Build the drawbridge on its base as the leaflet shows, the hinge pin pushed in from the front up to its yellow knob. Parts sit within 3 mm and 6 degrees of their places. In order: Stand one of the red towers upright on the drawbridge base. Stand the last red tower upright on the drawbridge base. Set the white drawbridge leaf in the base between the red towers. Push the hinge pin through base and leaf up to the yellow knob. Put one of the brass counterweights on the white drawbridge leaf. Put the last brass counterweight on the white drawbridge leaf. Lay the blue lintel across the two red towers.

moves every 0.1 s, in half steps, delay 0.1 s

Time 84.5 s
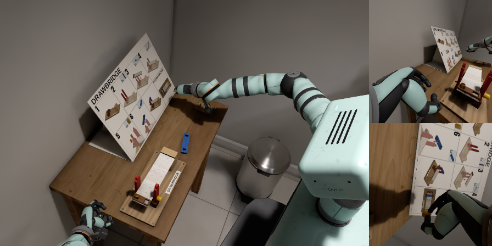C551 R518736480500568573400500501003t515527590i515547592m505537557e607676436 L463733344559567545559502419011t515477590i514444592m505463562e493708246

R470454405496490500500t501505498i501495498m500500498
R472456404498492501500
R473458403498492501500
R473460403498492501500
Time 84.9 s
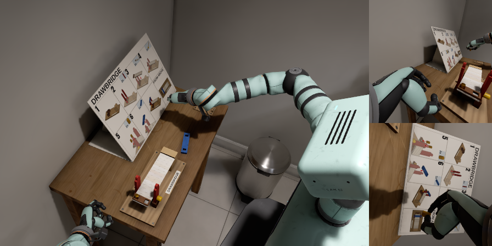C551 R510725457494569572400499493002t515527590i516547592m505537555e606673437 L463733344559567545559502419011t515477590i514444592m505463562e493708246

R472462401498494501500e466498496
R473462403498494501500
R473464403498494501500t500503499i500496498
R475466402498496501500i500497498m500500501
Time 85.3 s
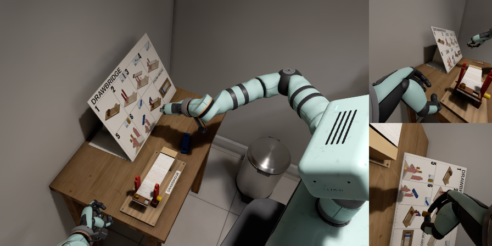C551 R504718435490570571401498488002t515527590i515547592m505537555e598673435 L463733344559567545559502419011t515477590i514444592m505463562e493708246

R475466402498496501500
R477468401498496501500e441512478
R478472400500496500500m500500501e435508473
R478474400500496500500
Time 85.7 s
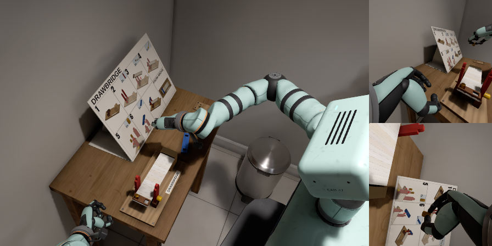C551 R498711413488570570401497485002t515527591i515547592m505537556e586676430 L463733344559567545559502419011t515477590i514444592m505463562e493707246

R479474397
R481480396500498500500
R482484398e428516447
R483492397
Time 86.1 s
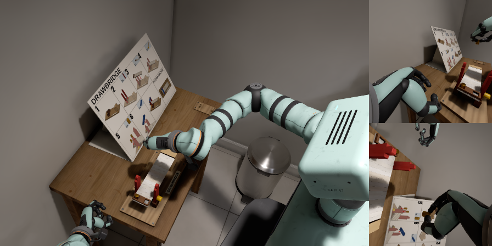C551 R493707390487570570401498484002t515527591i515547592m506537556e570680419 L463733344559567545559502419011t515477590i514444592m505463562e493708246

R485500398502500499500
R488516400503500498500
R492536406503502498500
R495558422503502498500e470532431
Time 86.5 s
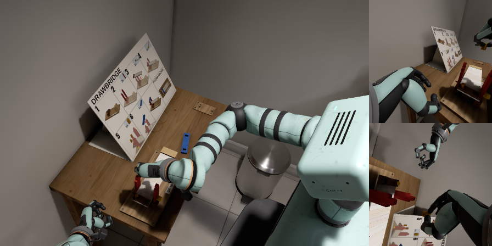C551 R490712367489569571401500485002t515527591i515547592m506537556e557688402 L463733344559567545559502419011t515477590i514444592m505463562e493708246

R501574442504502500500e484528446
R503578465503504501500e494524461
R504572483502504499500t500504499i501496498
R503560493
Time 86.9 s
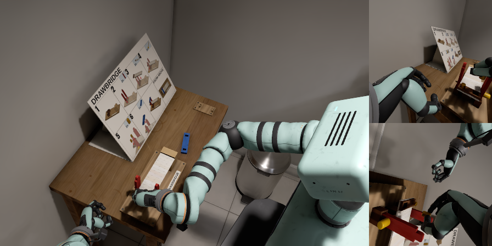C551 R489729358492567574401501488002t515527591i515547592m506537556e555694392 L463733344559567545559502419011t515477590i514444592m505463562e493708246

R503546498i501495497m500500499
R503524498t501505498
R503506501m500501498
R503498501
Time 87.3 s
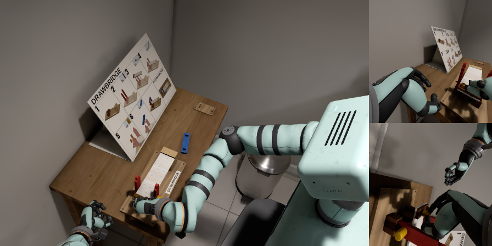C551 R489736358492567574401501488003t515527591i515547592m506537555e556696391 L463733344559567545559502419011t515477590i514444592m505463562e493708246

Rt500504498
Rt500503499i501497498m500500501
hold
Rm500499502
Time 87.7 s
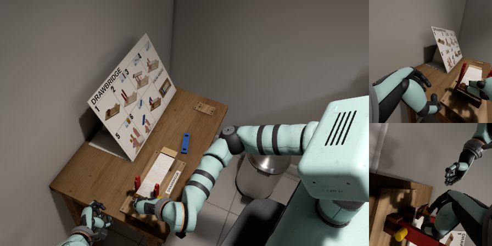C551 R489735358492567574401501488003t515527591i516547592m506537555e556696391 L463733344559567545559502419011t515477590i514444592m505463562e493708246

hold
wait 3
R504496502
hold
hold
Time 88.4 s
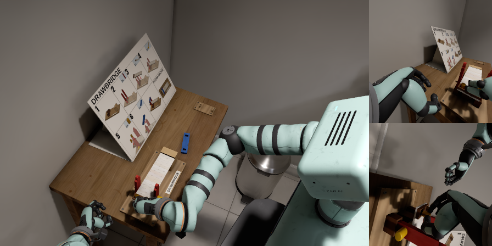C551 R490735358492567574401501488002t515527591i516547592m506537556e556696391 L463733344559567545559502419011t515477590i514444592m505463562e493708246

hold
R504498500
R504498500503500501500
R504502500
R503506501
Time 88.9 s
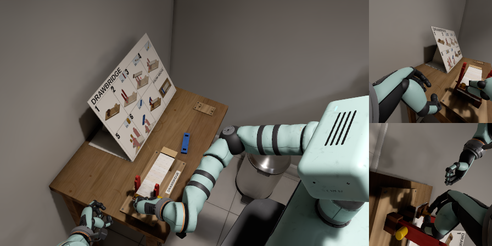C551 R490736358491566575401501488002t515527591i516547592m506537556e556696391 L463733344559567545559502419011t515477590i514444592m505463562e493708246

R503506501t501504498
R503506501
R503504501
hold
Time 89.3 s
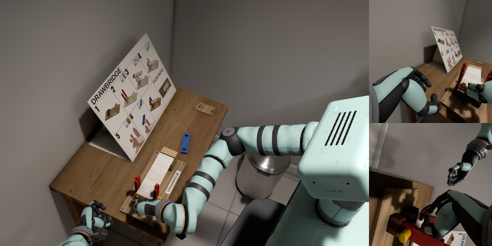C551 R490738358491566575401501488002t515527591i516547592m506537556e556696390 L463733344559567545559502419011t515477590i514444592m505463562e493708246

Ri500496498
hold
Rt500503499i500497499
Rt500501500i501499500
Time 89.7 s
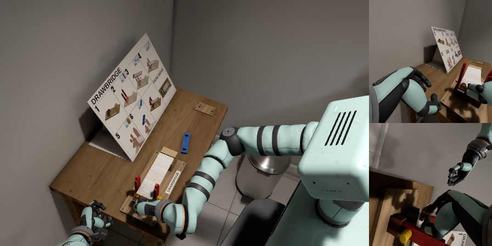C551 R490738358491566575401501488002t515527591i515547592m506537556e556696390 L463733344559567545559502419011t515477590i514444592m505463562e493708246

Rt500499500i501500500
Rt500498500i500502500
Rt500497500i500503500
Rt500497500i500503500
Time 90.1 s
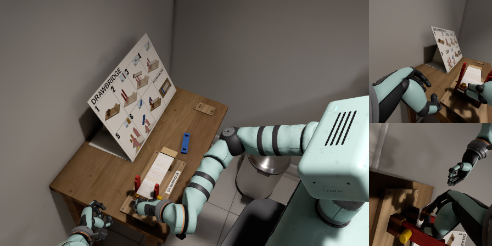C551 R490738358491566575401501488005t515525591i516548592m506537556e556696391 L463733344559567545559502419011t515477590i514444592m505463562e493708246

Rt499494500i499509499m500500502
Rt498489500i498513499m500500504
Ri498513499m500500505
Rt499495500
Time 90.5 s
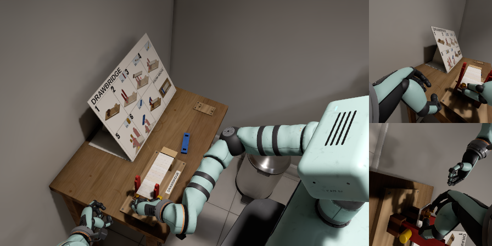C551 R490738358491566575401501488020t514516591i514561591m506536560e556696391 L463733344559567545559502419011t515477590i514444592m505463562e493708246

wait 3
Rm500500501
hold
hold
R503492498499500503500
R506474494497500507500e498494504
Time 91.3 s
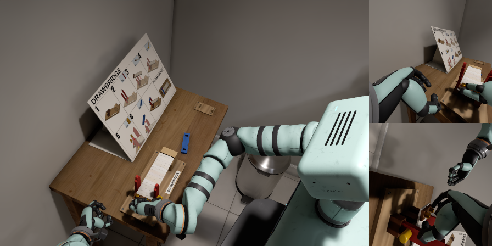C551 R490738358491566575401501488023t514515591i514564591m505537563e556696391 L463733344559567545559502419011t515477590i514444592m505463562e493708246

R512456490494498509500e500492512
R525436491490496514500e512496526
R539424501487494518500e523500540
R553434530486494519500e540500562
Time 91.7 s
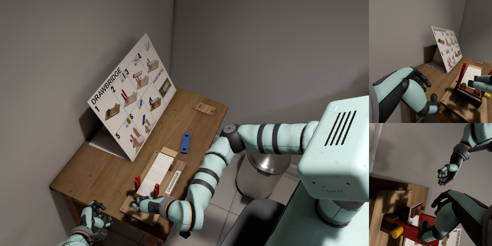C551 R493727356484570570401491485023t514515591i514564591m505537563e559696396 L462733344559567545559502419011t515477590i514444592m505463562e493707246

R561452558486496516500e556494583
R561472577489498512500e566482591
R557490589491500508500e574468593
R551504594495500503500e580460587
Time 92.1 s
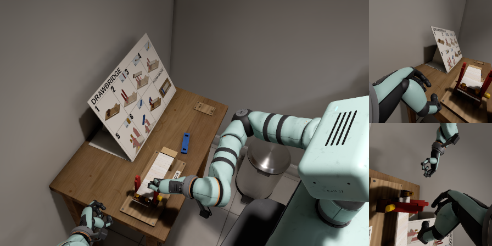C551 R505718369473574562404479483023t514515591i514564591m505537563e573692416 L463733344559567545559502419011t515477590i514444592m505463562e493708246

R544514595496502500500e579454575
R540520596496504498500e577454560
R534524594500506496500e573456551
R530532595501508494500e564462537
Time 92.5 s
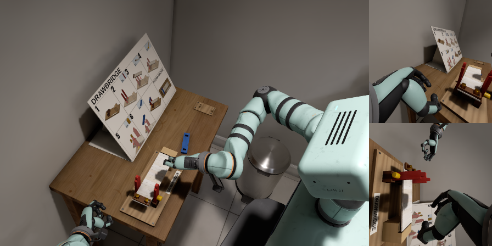C551 R514722390474576560403478486023t514515591i514564591m505537563e591682430 L463733344559567545559502419011t515477590i514444592m505463562e493708246

R526536593503508493500e557470525
R524542589505510492500e544478517
R521550584506512491500e530488509
R518556579510514489500e516504502
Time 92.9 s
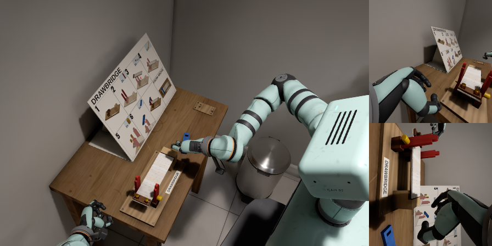C551 R520732411482575563402484492023t514515591i514564591m505537563e601677435 L463733344559567545559502419011t515477590i514444592m505463562e493708246

R514562574513518487500e501516494
R511570565514520484500e485530488
R507572552514520484500e475540480
R504560536513518487500e473538480
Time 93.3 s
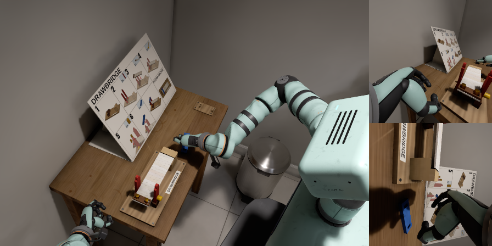C551 R523747427500570571400495505023t514515591i514564591m505537563e600683432 L463733344559567545559502419011t515477590i514444592m505463562e493708246

R502540518511512491500
R502520506
R503502501502502499500
hold
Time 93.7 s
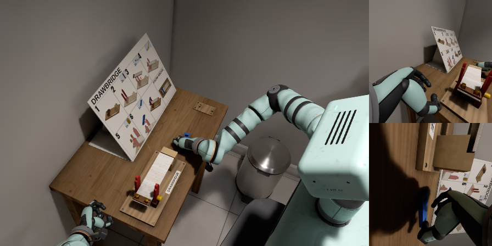C551 R524755432509565575401500512023t514515591i514564591m505537563e597687430 L463733344559567545559502419011t515477590i514444592m505463562e493708246

R501496497
hold
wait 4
R501498497
hold
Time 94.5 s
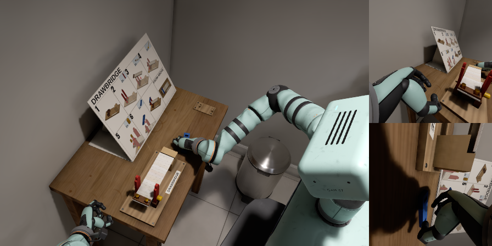C551 R524755431509565575401500512023t514515591i514564591m505537563e597687430 L463733344559567545559502419011t515477590i514444592m505463562e493708246

hold
hold
R499506498
R498516497
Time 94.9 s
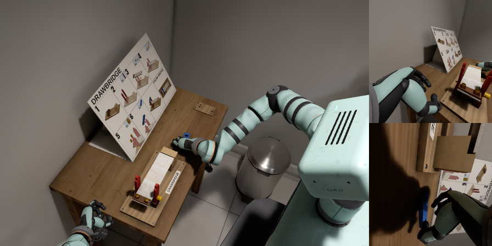C551 R523756431509565575401500512023t514515591i514564591m505537563e596687429 L463733344559567545559502419011t515477590i514444592m505463562e493708246

R501516497
R501510497
R502504499
hold
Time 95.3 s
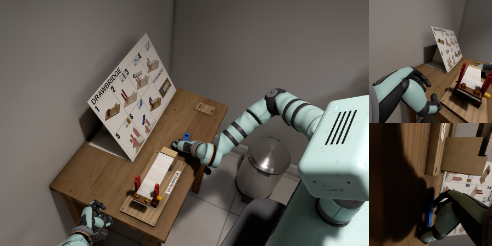C551 R523759431509565575401500512023t513515591i514564591m505537563e596689428 L463733344559567545559502419011t515477590i514444592m505463562e493708246

hold
Rt501502500i500497500
Rt501504500i500495500
hold
Ri500495500
Rt501502500i501495500
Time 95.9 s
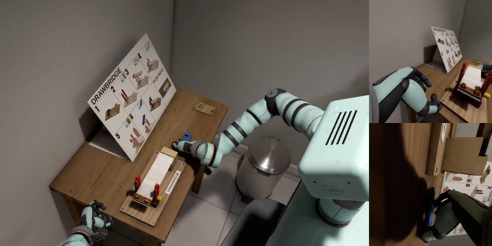C551 R523759431509565575401500512018t513518590i514560591m505537563e596689428 L463733344559567545559502419011t515477590i514444592m505463562e493708246

Rt501503500
Rt501503500i501495500
Rt501503500i500495500
Rt501503500
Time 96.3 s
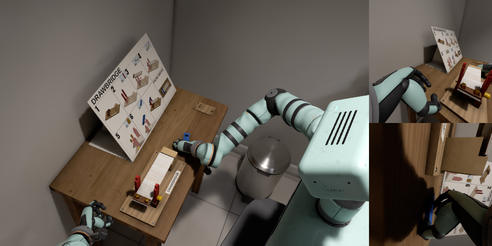C551 R523759431509565575401500512013t514520590i515556591m505537563e596689428 L463733344559567545559502419011t515477590i514444592m505463562e493708246

Rt500500499i500499500
Rt501503499i501497499m500500498
Rt501504498i501496497m500500497
R502498499i501496498
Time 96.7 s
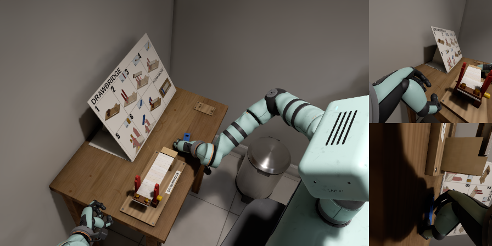C551 R523759431509565575401500512012t514521590i515555592m506537562e596689428 L463733344559567545559502419011t515477590i514444592m505463562e493708246

R502492499t501505499i501494498m500500497
R502484499m500500497
R502476499t500503499i501495498
R502470499t499501499i500497499m500500497
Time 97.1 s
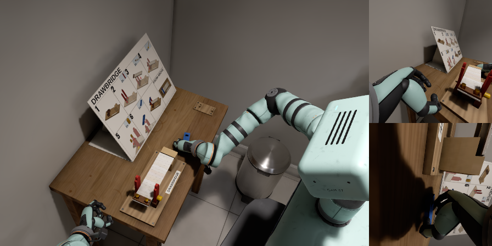C551 R523757431509565575401500512011t515522591i515554592m506537558e596688429 L463733344559567545559502419011t515477590i514444592m505463562e493708246

R502472499
R503478501m500500499
hold
R502494499
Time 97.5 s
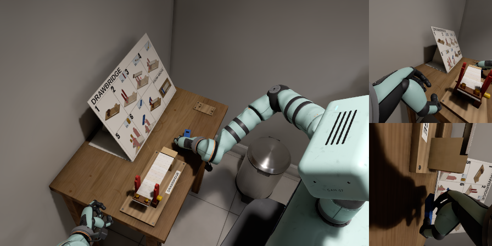C551 R523752431509565575401500512011t514522590i514555592m506537556e597686430 L463733344559567545559502419011t515477590i514444592m505463562e493708246

hold
hold
R501488497500492500500e500484507
R500478496498484501500e503472512
